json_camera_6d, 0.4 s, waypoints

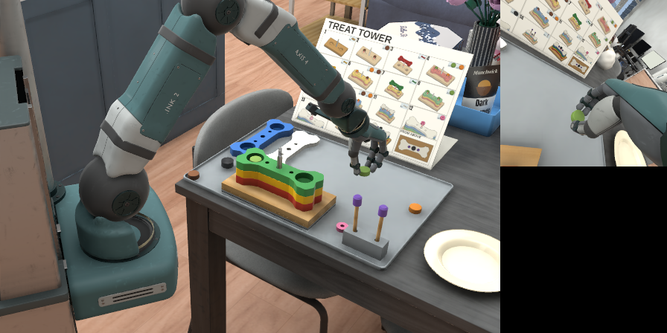R 257 1 1375, -1 84 54, 85 -28 44, 22, tips 16 28 124, 23 65 125, 6 64 125. Base. Camera 834, 2 -84 -54
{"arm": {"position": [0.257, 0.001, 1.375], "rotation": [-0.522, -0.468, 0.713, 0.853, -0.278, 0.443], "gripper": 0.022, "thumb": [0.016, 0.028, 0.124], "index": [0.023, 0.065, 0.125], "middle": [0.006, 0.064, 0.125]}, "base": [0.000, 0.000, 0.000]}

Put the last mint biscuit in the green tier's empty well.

{"arm": {"position": [0.163, -0.011, 1.338], "rotation": [-0.572, -0.448, 0.687, 0.820, -0.294, 0.491], "gripper": 0.008, "thumb": [0.016, 0.033, 0.123], "index": [0.023, 0.063, 0.125], "middle": [0.006, 0.061, 0.124]}, "base": [0.000, 0.000, 0.000]}
